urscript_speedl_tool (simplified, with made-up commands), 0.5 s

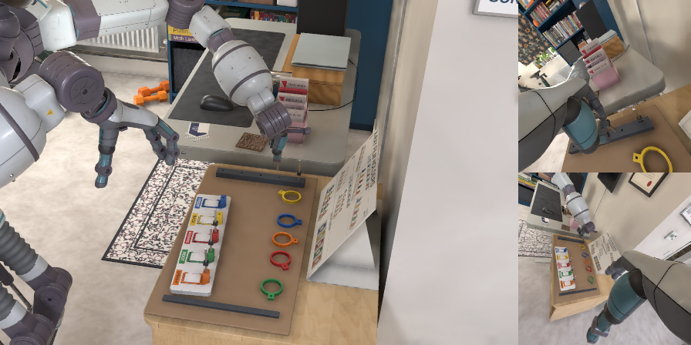R -215 706 1081, 0 100 0, 75 0 67, 119, tips 21 -14 152, 30 130 154, 6 130 155. L 94 1113 1789, 1 99 12, 0 12 -99, 0, tips 24 -47 133, 28 -67 135, 9 -54 79. Camera 1230, 2 55 84, 100 -3 0

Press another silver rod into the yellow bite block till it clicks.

right: speedl(in_tool([0.000, 0.000, 0.000, 0.00, 0.00, 0.00]), a=5)
right: rq_move(0)
right: set_thumb([0.000, 0.000, 0.000])
right: set_index([0.000, 0.000, 0.000])
right: set_middle([0.000, 0.000, 0.000])
left: speedl(in_tool([-0.151, 0.195, -0.048, 0.01, 0.00, -0.07]), a=5)
left: rq_move(254)
left: set_thumb([0.000, 0.000, 0.000])
left: set_index([0.000, 0.000, 0.000])
left: set_middle([0.000, -0.004, -0.001])
